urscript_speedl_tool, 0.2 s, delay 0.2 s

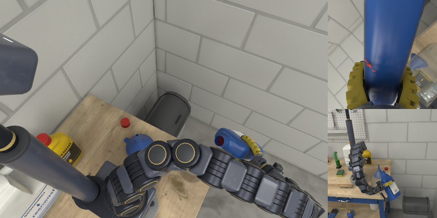R 246 681 251, -51 32 80, -51 64 -58, 53. Camera 833, 0 86 51, 100 0 0

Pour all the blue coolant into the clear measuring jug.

speedl(in_tool([-0.002, -0.010, 0.013, 0.06, -0.07, -0.27]), a=5)
rq_move(131)
